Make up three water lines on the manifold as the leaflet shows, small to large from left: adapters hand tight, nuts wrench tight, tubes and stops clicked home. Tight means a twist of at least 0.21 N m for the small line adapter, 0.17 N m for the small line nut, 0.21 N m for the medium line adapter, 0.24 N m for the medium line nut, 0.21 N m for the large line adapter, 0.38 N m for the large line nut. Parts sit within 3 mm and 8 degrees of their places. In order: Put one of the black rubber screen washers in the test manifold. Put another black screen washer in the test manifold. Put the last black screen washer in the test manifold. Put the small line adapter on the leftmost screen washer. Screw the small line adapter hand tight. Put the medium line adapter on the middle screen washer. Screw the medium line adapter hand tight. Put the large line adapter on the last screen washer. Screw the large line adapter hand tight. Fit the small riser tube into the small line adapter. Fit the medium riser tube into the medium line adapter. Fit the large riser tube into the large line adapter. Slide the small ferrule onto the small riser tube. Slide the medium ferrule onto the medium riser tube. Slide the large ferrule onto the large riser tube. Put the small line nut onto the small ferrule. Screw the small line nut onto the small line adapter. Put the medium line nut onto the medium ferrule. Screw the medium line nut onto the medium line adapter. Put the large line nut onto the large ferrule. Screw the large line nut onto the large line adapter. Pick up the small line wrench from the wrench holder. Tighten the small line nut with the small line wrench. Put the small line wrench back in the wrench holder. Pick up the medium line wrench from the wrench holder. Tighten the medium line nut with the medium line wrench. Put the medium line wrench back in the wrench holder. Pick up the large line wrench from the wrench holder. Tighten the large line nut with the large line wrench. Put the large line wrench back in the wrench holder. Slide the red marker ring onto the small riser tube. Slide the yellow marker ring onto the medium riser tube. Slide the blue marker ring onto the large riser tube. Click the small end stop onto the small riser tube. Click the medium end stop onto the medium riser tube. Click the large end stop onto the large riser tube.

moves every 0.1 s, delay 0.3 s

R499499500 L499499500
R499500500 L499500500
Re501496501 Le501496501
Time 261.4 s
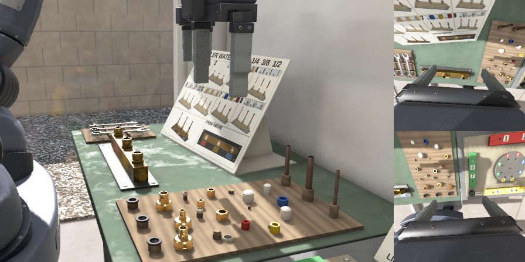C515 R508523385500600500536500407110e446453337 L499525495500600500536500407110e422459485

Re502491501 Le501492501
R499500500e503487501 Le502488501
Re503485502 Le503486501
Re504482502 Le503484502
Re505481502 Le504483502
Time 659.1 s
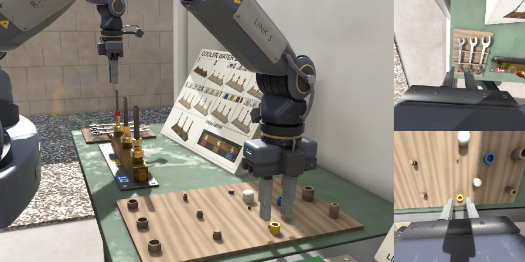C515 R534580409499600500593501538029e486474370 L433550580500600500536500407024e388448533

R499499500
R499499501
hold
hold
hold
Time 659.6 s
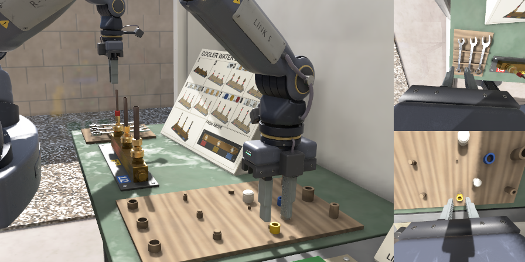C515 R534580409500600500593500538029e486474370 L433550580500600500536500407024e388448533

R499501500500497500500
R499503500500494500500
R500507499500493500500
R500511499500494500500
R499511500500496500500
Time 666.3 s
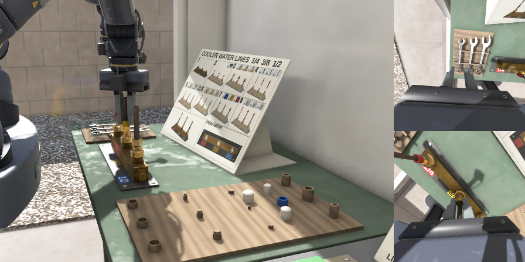C515 R457563500500600499597500476016e459461435 L433550580500600500536500407024e388448533

R500499499
hold
hold
hold
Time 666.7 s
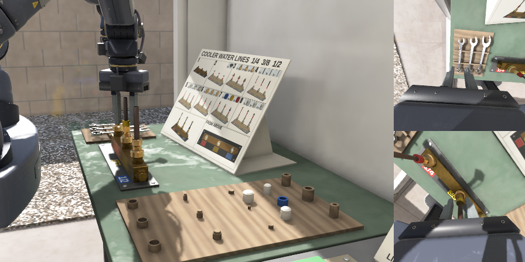C515 R456564500500600499597500476029e459461435 L433550580500600500536500407024e388448533

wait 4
R500499497
hold
hold
hold
R499492499
R499482499501501500500
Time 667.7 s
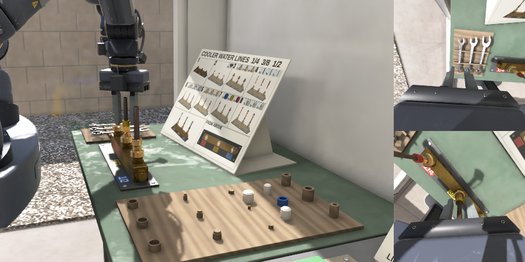C515 R457563499500600499597500476029e459461434 L433550580500600500536500407024e388448533

R499467499501502500500
R500457498500502500500
R502450497500503500500e496485483
R506452494500503500503
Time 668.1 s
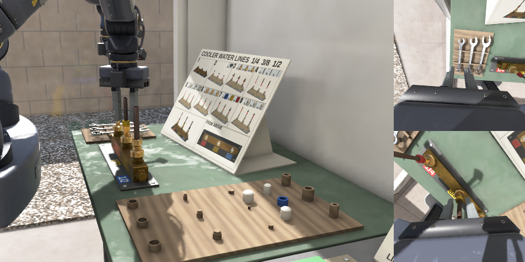C515 R457560499500600500597500475029e459459433 L433550581500600500536500407024e388448533

R519469484499503500500
R532487475500504500500
R538506469500504500500
R540515468500503500500
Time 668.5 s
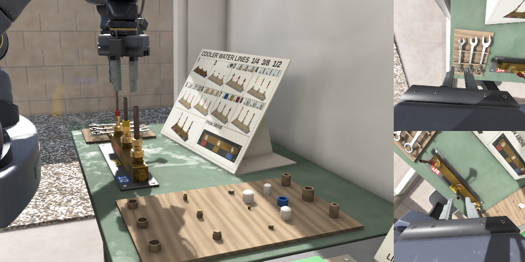C515 R458541498500600500596500472029e457452425 L433550580500600500536500407024e388448533

R538520469500502500500
R539520469500503500500
R539519470500503500500
R539520469500503500500
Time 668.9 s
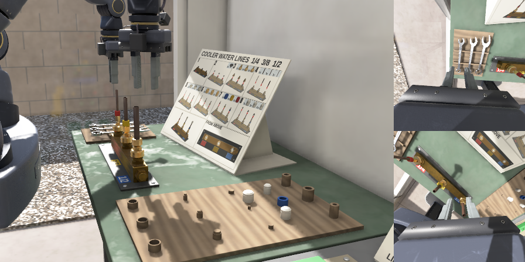C515 R473540487500600500594500467032e462451416 L433550580500600500536500407024e388448533

R539520469500503500500
R538519469
R539520469500502499500
R538519470500503499500
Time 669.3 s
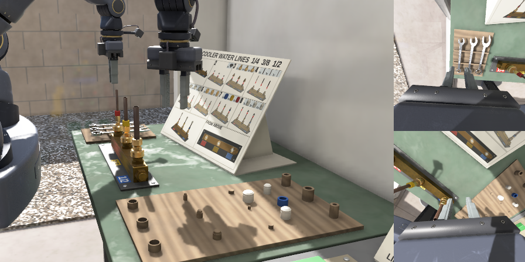C515 R490549475500600500593500463032e469454409 L433550580500600500536500407024e388448533

R538519470500503500500
R539520469500503500500
R539520469500503499500e518520486
R539519469500503499500
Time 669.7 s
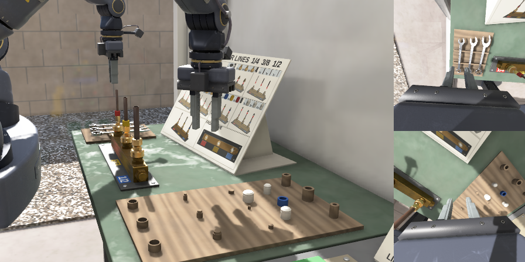C515 R507558462500600500591500459032e475458403 L433550580500600500536500407024e388448533

R538519469500503500500
R538519470500503500500
R536520472500502499500
R532521474500502499500
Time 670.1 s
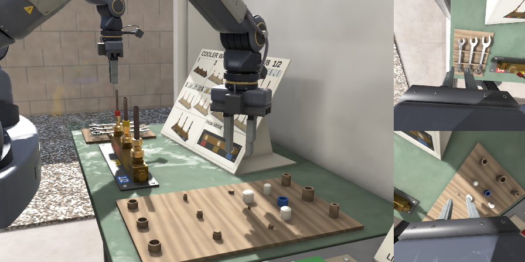C515 R524567449500600500590500456032e483467397 L433550580500600500536500407024e388448533

R521520482
R509516492
R502509498
hold
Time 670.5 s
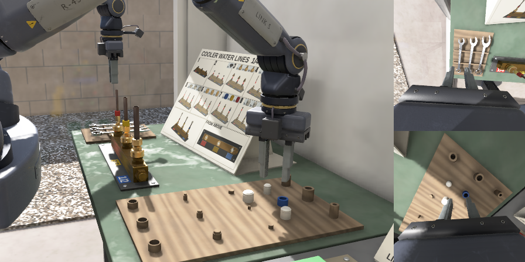C515 R540576438500600500588500452032e489477394 L433550580500600500536500407024e388448533

R499500500
hold
hold
hold
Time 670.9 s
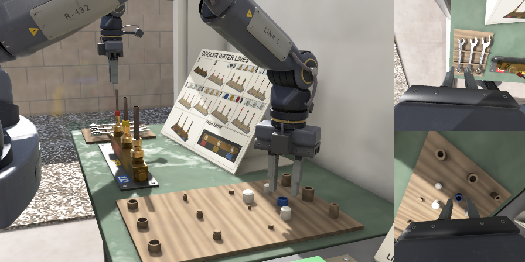C515 R543580436500600500588500452032e491480393 L433550580500600500536500407024e388448533

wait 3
R499504500
R499510500
R499513500
R500511500
R500506500
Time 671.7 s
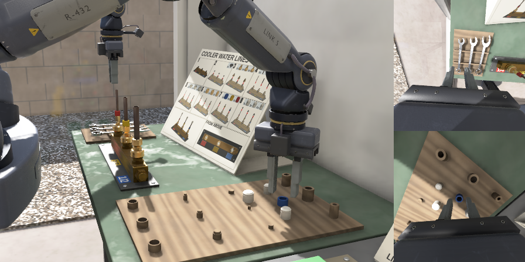C515 R542582436500600500588500452032e491481394 L433550580500600500536500407024e388448533

hold
R499499499
R499499499500501500484
hold
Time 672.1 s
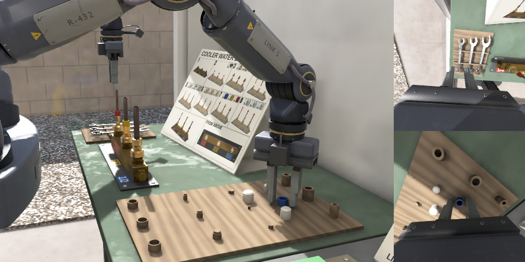C515 R543586436500600500588500452032e492484395 L433550580500600500536500407024e388448533

hold
hold
hold
hold
hold
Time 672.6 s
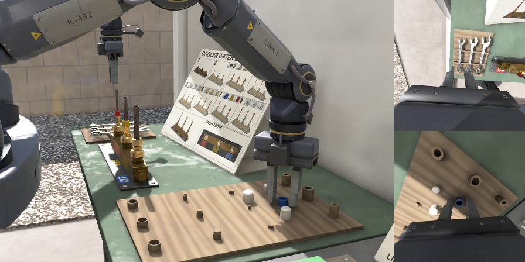C515 R543586436500600499587500451031e492484395 L433550580500600500536500407024e388448533

R499499499500500500496
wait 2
R499491500
R496481501
R487470506
R476464511
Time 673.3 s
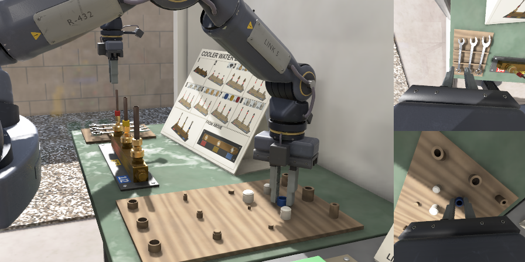C515 R542586436500600499587500451020e492483395 L433550580500600500536500407024e388448533

R467461516
R461464518
R459466519
R459468519
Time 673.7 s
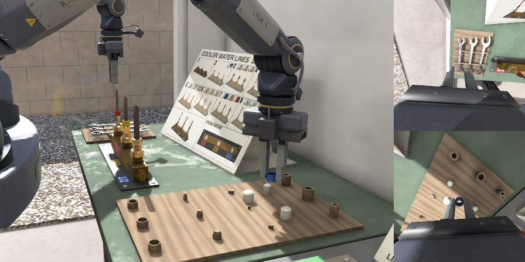C515 R536573440500600500587499451020e488474394 L433550580500600500536500407024e388448533

R458468520
R457469520
R455471520e481480501
R455474520
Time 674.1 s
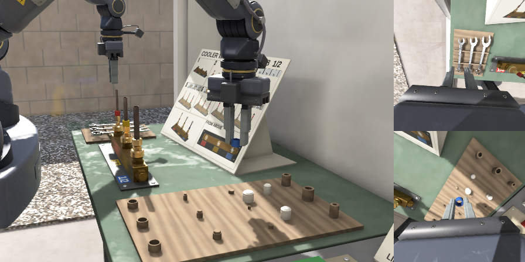C515 R518558448500600499587499451020e478460395 L433550580500600500536500407024e388448533

R454476521
R453477521
R451479521
R452481520
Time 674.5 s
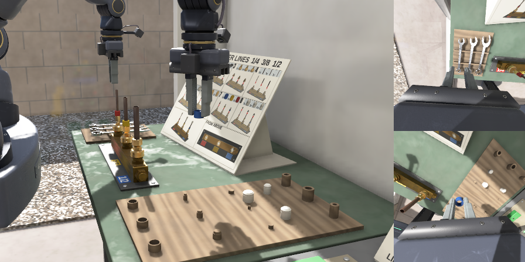C515 R499546457500600499587499451020e469451396 L433550580500600500536500407024e388448533

R452483520
R455485519
R470498512
R484508506
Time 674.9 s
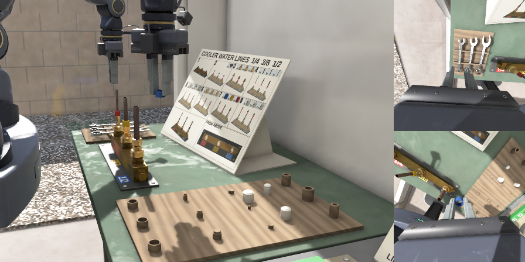C515 R479538466500600499587500451020e461445398 L433550580500600500536500407024e388448533

R495508501
hold
hold
hold
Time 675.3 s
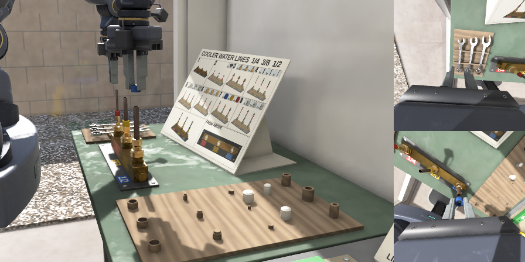C515 R468538471500600499587500451020e457443403 L433550580500600500536500407024e388448533

R499500499
hold
R499502499
R500507499
R500512498
R499514498
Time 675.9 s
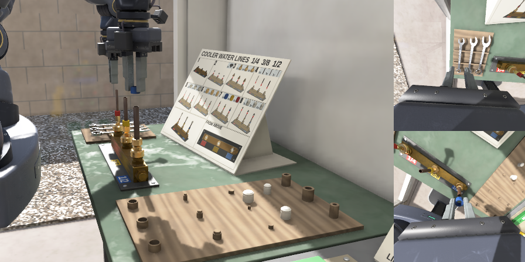C515 R467538471500600499587500451020e457443403 L433550580500600500536500407024e388448533

R499513499
R499511499
R499510499501499500500
R500512499
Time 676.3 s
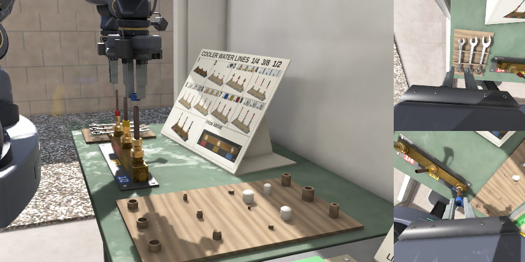C515 R467543471500600499587500451020e458444405 L433550580500600500536500407024e388448533

R500518499
R500526499
R499530499
R499528499
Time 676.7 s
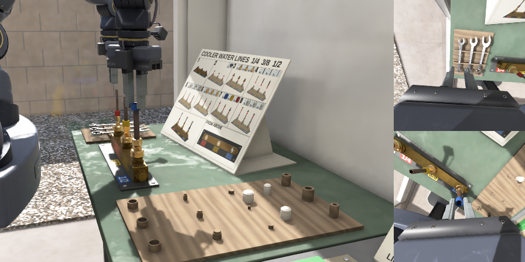C515 R467548471500600500588500452020e460446407 L433550580500600500536500407024e388448533

R499520499
R499512499
R499506499
hold
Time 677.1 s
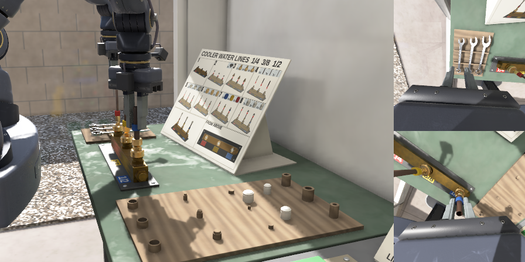C515 R467560471500600500588500452020e463450412 L433550581500600500536500407024e388448533

hold
R499500498500500500515
R499500498500500500513
hold
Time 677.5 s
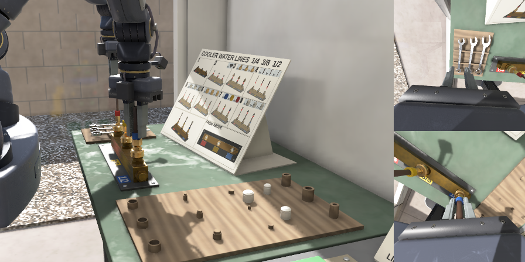C515 R467564471500600500588500452020e463451414 L433550580500600500536500407024e388448533

hold
hold
R500499499
hold
hold
